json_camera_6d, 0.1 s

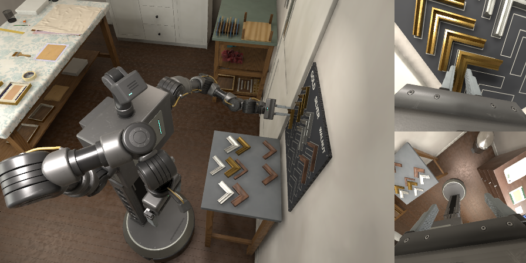R -91 216 749, 1 62 79, -49 69 -53, 110. L 482 -107 1344, 91 16 -37, -12 98 13, 24. Base. Camera 2198, -1 -62 -79
{"right": {"position": [-0.091, 0.216, 0.749], "rotation": [0.869, 0.383, -0.312, -0.494, 0.688, -0.532], "gripper": 0.110}, "left": {"position": [0.482, -0.107, 1.344], "rotation": [-0.386, 0.073, -0.919, -0.118, 0.985, 0.128], "gripper": 0.024}, "base": [0.000, 0.000, 0.000]}

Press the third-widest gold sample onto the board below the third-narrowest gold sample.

{"right": {"position": [-0.091, 0.216, 0.749], "rotation": [0.869, 0.383, -0.312, -0.494, 0.688, -0.532], "gripper": 0.110}, "left": {"position": [0.498, -0.104, 1.342], "rotation": [-0.383, 0.074, -0.921, -0.120, 0.984, 0.129], "gripper": 0.023}, "base": [0.000, 0.000, 0.000]}
